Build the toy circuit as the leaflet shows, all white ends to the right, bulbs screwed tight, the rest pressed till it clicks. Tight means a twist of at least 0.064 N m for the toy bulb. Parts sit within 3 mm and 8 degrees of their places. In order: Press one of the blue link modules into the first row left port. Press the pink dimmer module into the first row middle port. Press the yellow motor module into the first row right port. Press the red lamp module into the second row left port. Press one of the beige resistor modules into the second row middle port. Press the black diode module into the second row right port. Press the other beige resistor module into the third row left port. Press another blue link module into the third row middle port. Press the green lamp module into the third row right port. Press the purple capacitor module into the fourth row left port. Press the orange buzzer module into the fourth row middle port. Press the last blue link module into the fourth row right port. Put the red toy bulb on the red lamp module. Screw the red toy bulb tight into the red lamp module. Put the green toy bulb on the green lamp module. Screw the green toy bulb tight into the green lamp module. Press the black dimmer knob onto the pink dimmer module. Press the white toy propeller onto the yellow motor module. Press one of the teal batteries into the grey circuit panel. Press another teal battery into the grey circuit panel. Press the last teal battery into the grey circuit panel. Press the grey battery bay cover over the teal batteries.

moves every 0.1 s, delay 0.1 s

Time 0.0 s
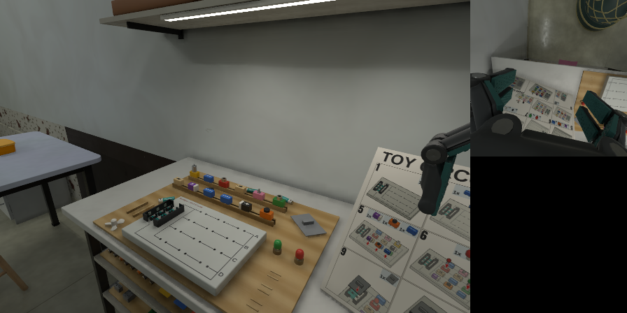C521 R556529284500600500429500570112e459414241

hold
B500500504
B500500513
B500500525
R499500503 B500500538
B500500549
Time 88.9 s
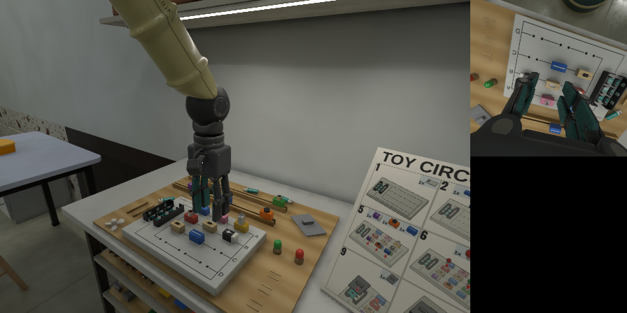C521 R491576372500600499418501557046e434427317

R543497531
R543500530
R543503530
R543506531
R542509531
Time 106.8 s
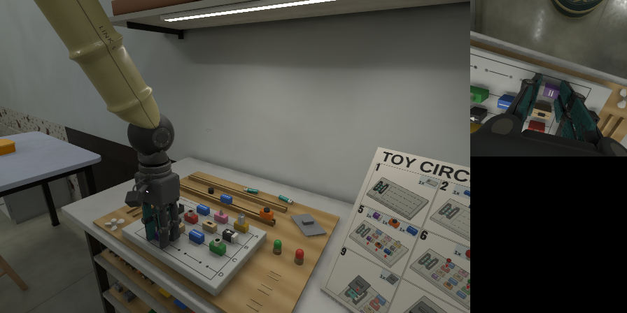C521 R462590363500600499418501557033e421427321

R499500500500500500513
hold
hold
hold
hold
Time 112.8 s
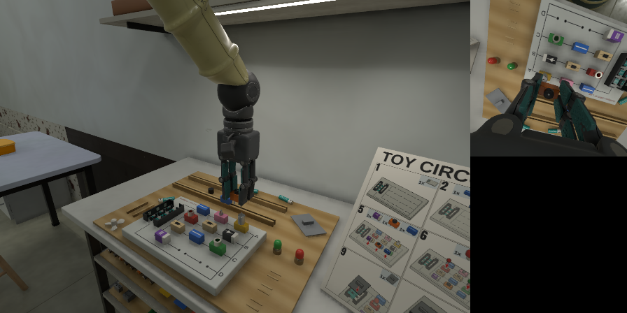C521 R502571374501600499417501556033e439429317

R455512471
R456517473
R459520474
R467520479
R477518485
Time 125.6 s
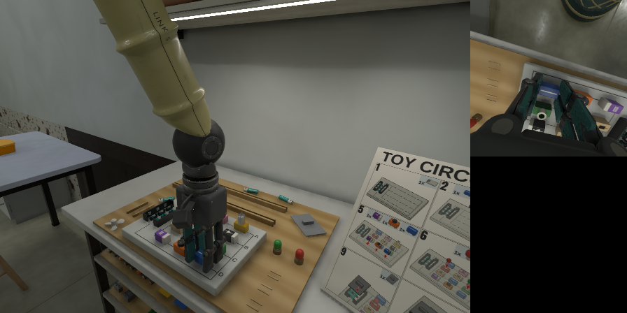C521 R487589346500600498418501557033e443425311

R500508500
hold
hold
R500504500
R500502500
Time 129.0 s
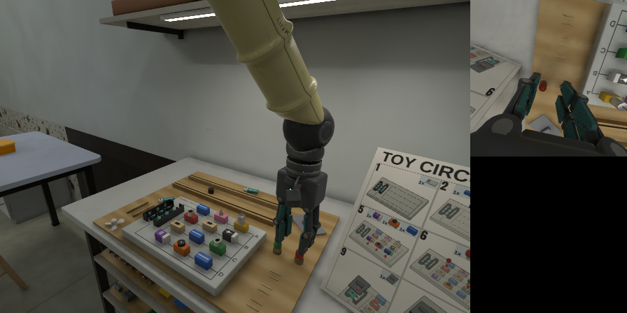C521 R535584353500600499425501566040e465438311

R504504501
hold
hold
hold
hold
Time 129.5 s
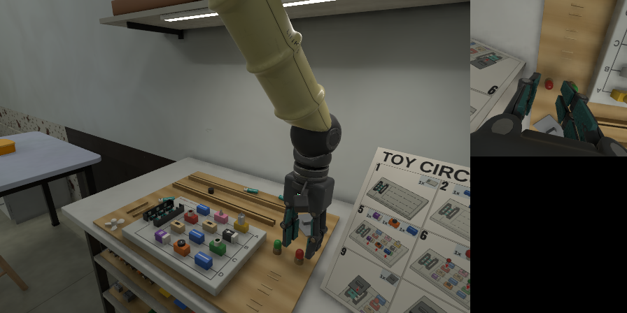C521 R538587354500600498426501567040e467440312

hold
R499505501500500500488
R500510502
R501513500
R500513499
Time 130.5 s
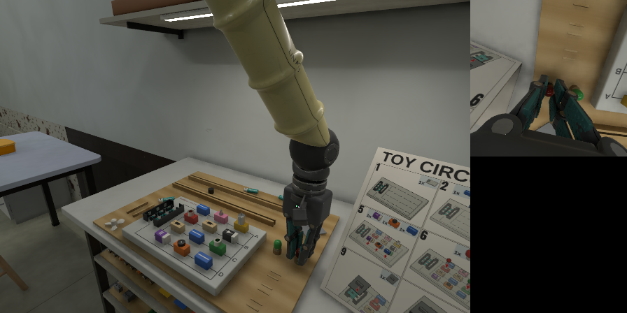C521 R538593354500600499426501567015e470444313

hold
hold
R500500500
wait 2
R500498500
R499495500
R499491500
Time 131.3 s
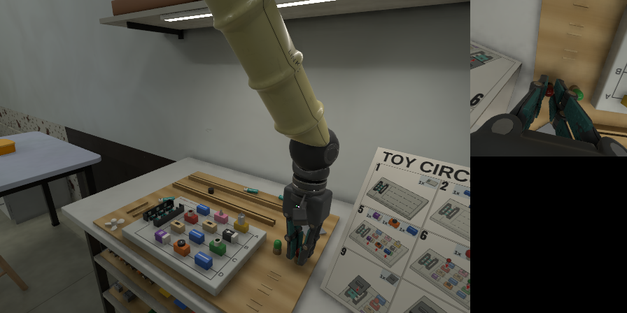C521 R538593354500600499426501567014e470444314

R498487500500499500500
R494483503500493500500
R488480506500485500500e490485494
R477479511500472500500
R467479515500461500500
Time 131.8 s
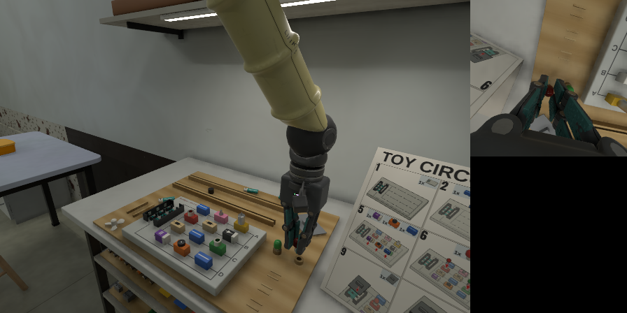C521 R535586355500600499418501558014e467439311

R464482516500457500500
R465486517500456500500
R464489517500455500500
R464490517500456500500
R464491517499456500500
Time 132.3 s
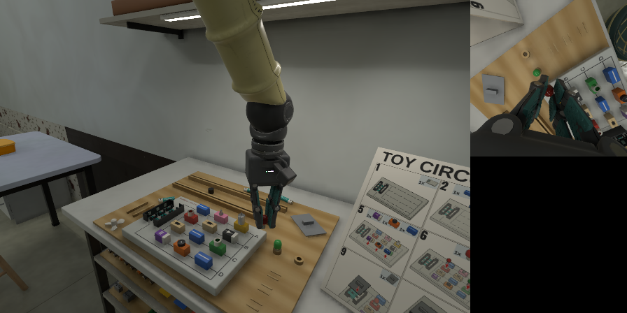C521 R516577363501600499402501481014e464429302

R465492517499456500500
R465494517500456501500e505497490
R465496516500456501500
R464497516500456501500
R464498517500456501500
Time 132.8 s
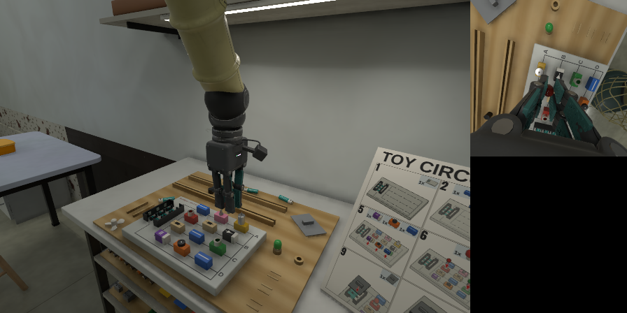C521 R497574372502600499449500414014e466426297

R465501517500457500500
R467504516500458500500
R472507513500464501500
R479510510500473501500
R487510506500484501500
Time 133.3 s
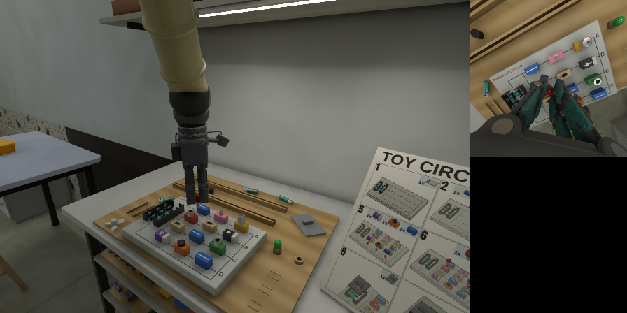C521 R478575380502600499526499404014e471430297

R494507503501493501500
R498504500
R498502500500500500500
hold
R500500500
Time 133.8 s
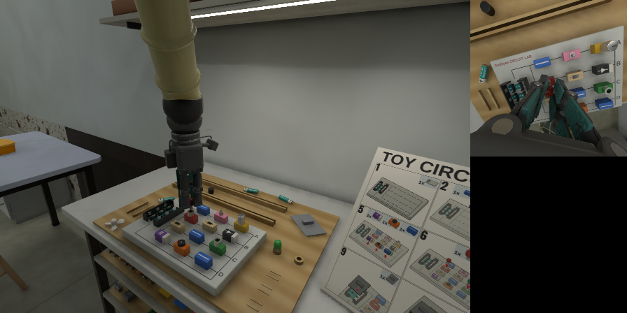C521 R475579382501600500541499409014e473433299

hold
hold
hold
hold
R499501500
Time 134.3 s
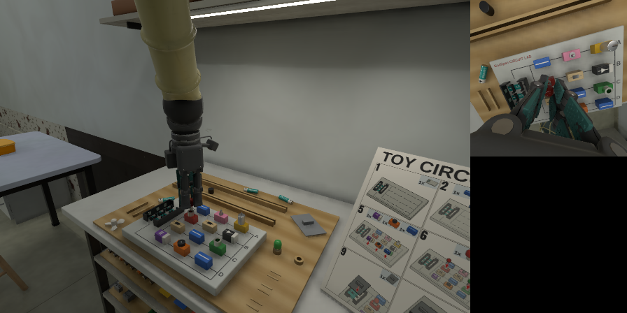C521 R475579382501600500541499409014e473433299

R499503500
R499505500
R500505500
R500504499
R500504499501504500500
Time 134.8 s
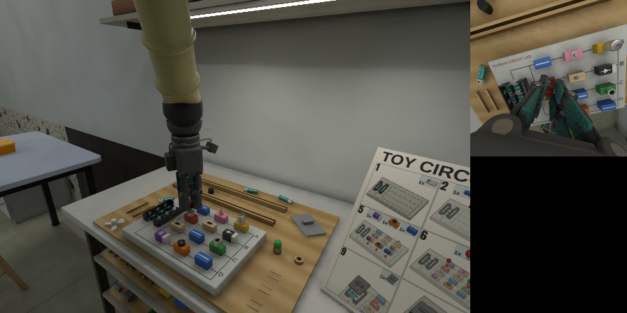C521 R475580382501600500541499409014e473434300

R500503500500525500500
R499503500500547500500
R499503500500556500500
R499503500500558500500e457491525
R500503500499559500500
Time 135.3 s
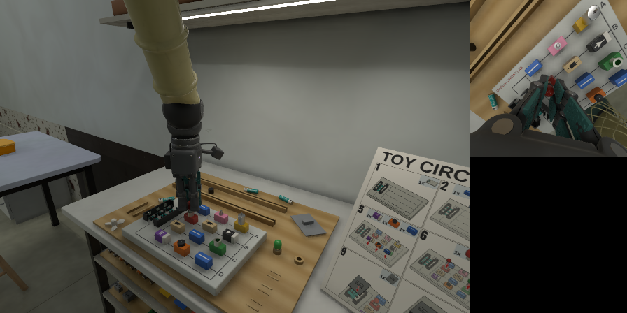C521 R474581382501600501484501401014e463430305

R500503501499559499500
R500503501499559499500
R499503501500559500500
R500503501500559500500
R500503502499559499500
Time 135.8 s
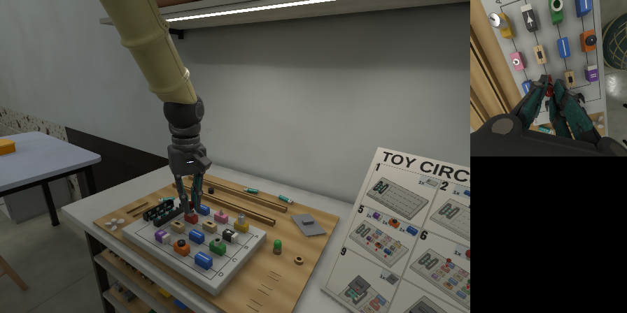C521 R474581382500600500404500471014e441428316

R500503502499559499500
R500503501500558499500e458511523
R501503501500559500500
R501503501500559500500
R501503500500559499500
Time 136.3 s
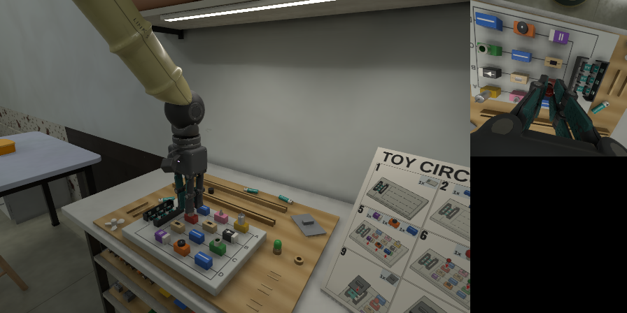C521 R475581382500600499431500573014e419432326

R501503500500559499500e460521521
R501503500500559500500
R500503500499559500500
R500503499499559499500
R500503499499559499500e466526517
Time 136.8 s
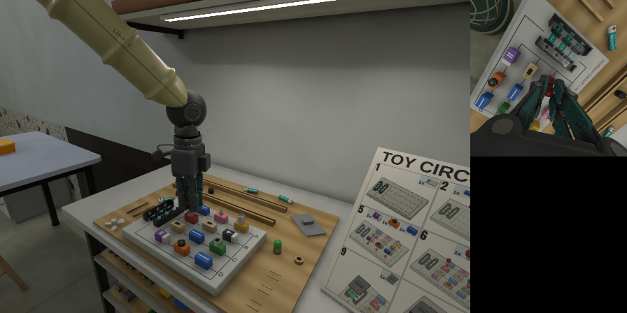C521 R475581382499600500535501594014e400442335

R500503499500558499500
R500503499500557499500e472525513
R499503499499556500500
R499503500499555500500e477525511
R499503500499552500500
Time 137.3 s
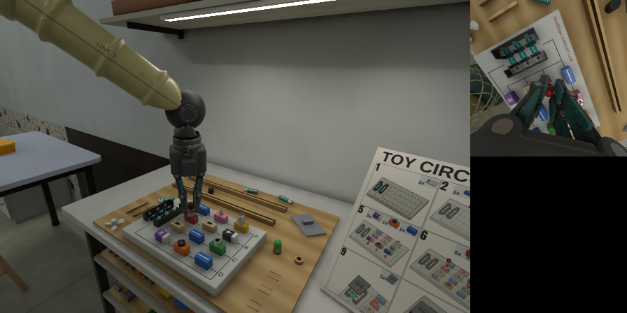C521 R474581382499600500599501513014e385454342

R499503500500548499500e493507503
R498503500500540499500
R498502500500523500500
hold
hold
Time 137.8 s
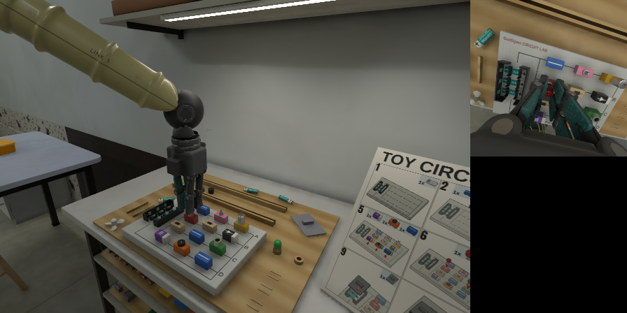C521 R474581382500600501580500440014e379459343

R499502500500500500507
hold
R499501500500499501500
R501500499500485501500e519481492
R501499499500464500500e529470487
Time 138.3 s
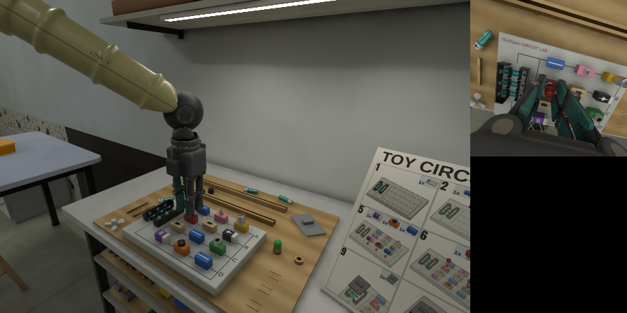C521 R474582382500600501580500440021e379459344

R501498499500451500500
R500499500500447500500
R500500501500445500500
R501499500500444500500
R501499500500442500500
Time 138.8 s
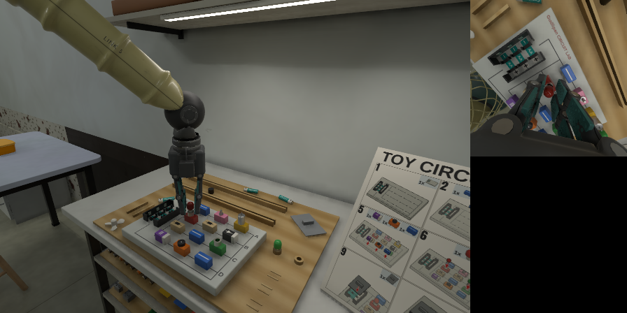C521 R474582382500600500597500523021e395445337

R500499501500442500500
R500499501500442500500e533483484
R500499501500442500500
R500500501500442500500
R500499501500443500500
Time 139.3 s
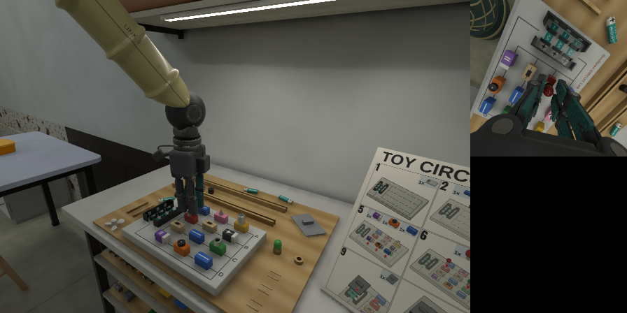C521 R475582382500600499522501598021e414435329

R499499500500443500500
R499499500500442500500
R499500500500442501500
R499500500500442501500
R499500500500442500500
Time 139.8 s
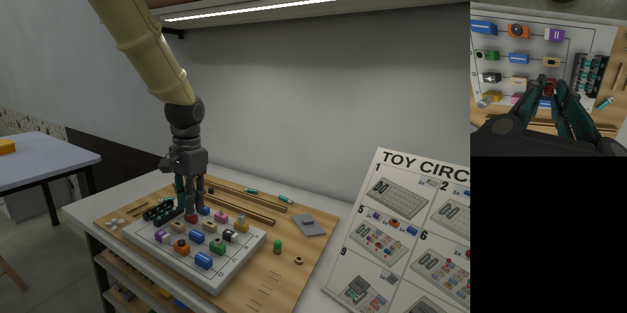C521 R475582382500600499422501563021e435429319

R499499500500442500500
R499499499500443500500
R499500499500443500500
R500500499500443500500
R500499499500442500500
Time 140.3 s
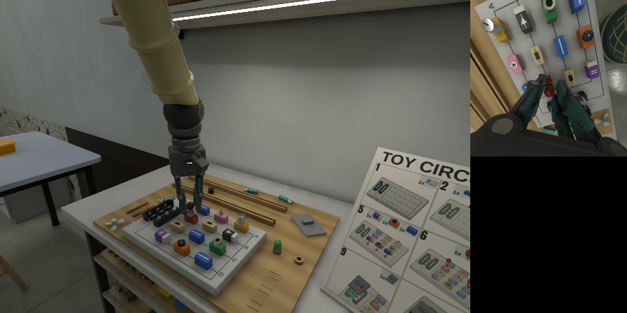C521 R474582382501600499409501458021e456430309

R499499499500442500500
R499500499500443500500
R500500499500442500500
R500500499500442501500
R500500499500452501491
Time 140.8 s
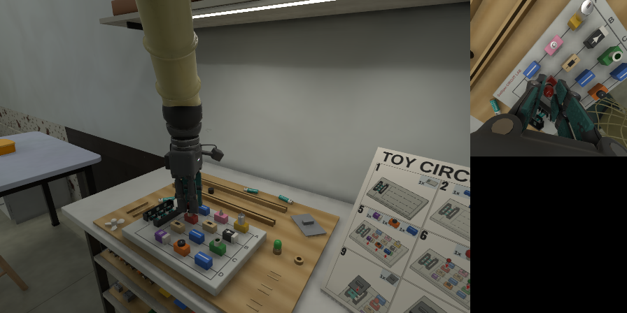C521 R475582382501600500497500400021e478437299

R500500499500474500500
hold
hold
hold
hold
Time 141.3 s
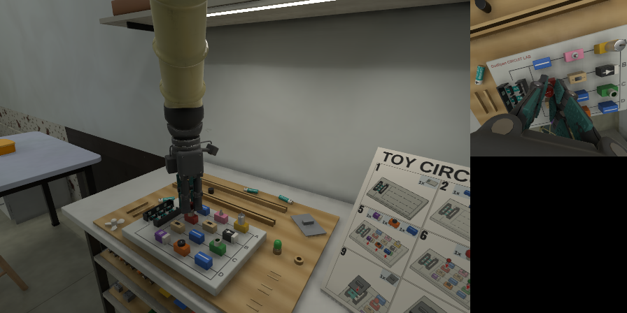C521 R475582382501600500542500409015e486441294

R499501500500525500500
R499501500500550500500
R499502501499558500500
R499501501499558500500
R500501501500559499500
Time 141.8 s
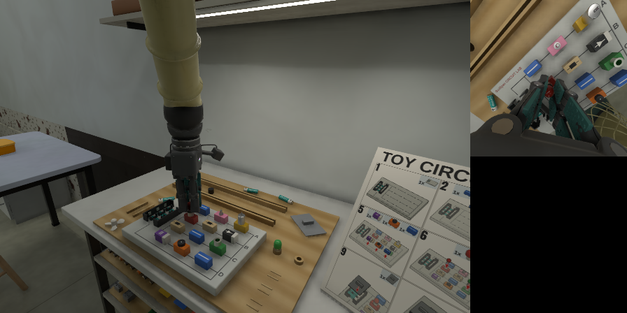C521 R475582382500600500484500401014e476436300

R500501501500559499500
R499501501500558499500
R500501501500558499500
R500501502499558500500
R500501502499558500500
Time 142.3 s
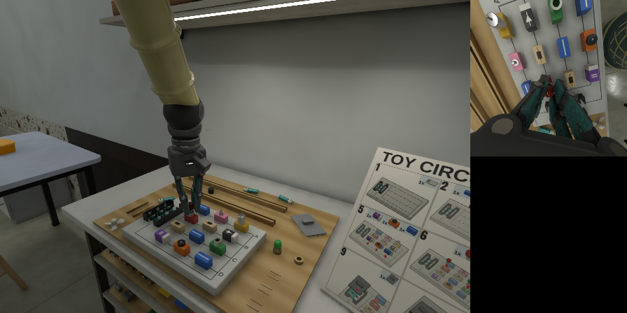C521 R474582382501600500404501471014e454429310

R500501501500558499500
R500501501500558499500
R501501501500558499500
R501501501500558499500
R501501500500558499500
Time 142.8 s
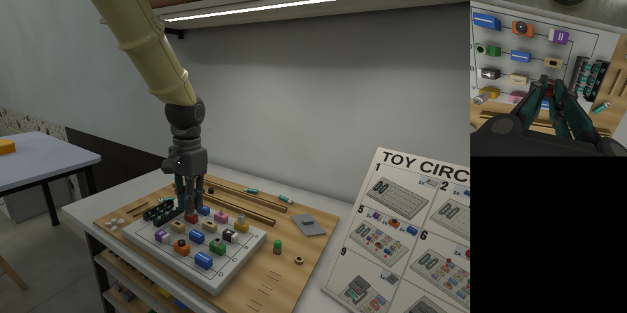C521 R475582382500600499432501573014e433430320

R501501500500558500500
R501501500500559500500
R501501500499558499500
R500501500499558499500
R500501499500558499500
